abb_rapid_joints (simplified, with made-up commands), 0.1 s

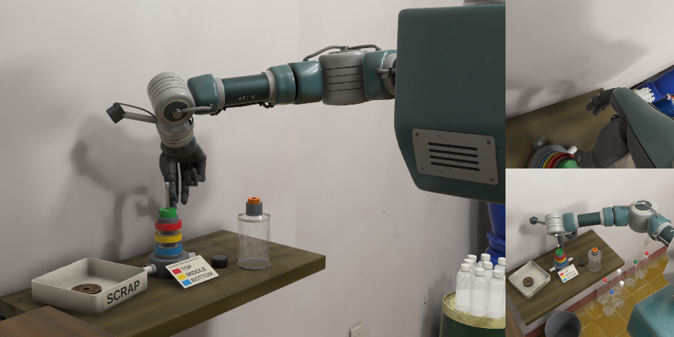R joints 85 4 -94 69 -124 98 -67, 632 45 118, -3 4 -100, 65 -76 -5, 66, tips 12 8 124, 24 89 125, 6 89 125, -10 40 66, -21 39 60. Torso joints 732. Base. Camera -335 798 412, 70 -69 -19, -70 -71 0
MoveAbsJ [85.1,4.4,-93.6,68.5,-124.4,98.5,-66.7], v10, fine, tool0;
g_MoveTo 66.0;
Set_thumb [12.2,8.1,123.9];
Set_index [23.8,89.1,125.3];
Set_middle [6.1,89.1,125.2];
Set_ring [-9.9,39.9,65.9];
Set_little [-21.0,38.8,59.7];
Set_torso [731.8];
Set_base [0.0,0.0,0.0];

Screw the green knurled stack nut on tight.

MoveAbsJ [85.1,5.3,-93.6,70.5,-124.3,99.0,-65.9], v80, fine, tool0;
g_MoveTo 74.9;
Set_thumb [12.2,-0.9,123.9];
Set_index [23.8,89.3,125.3];
Set_middle [6.1,89.2,125.2];
Set_ring [-10.0,39.8,65.9];
Set_little [-20.7,38.8,59.7];
Set_base [0.1,0.1,0.0];
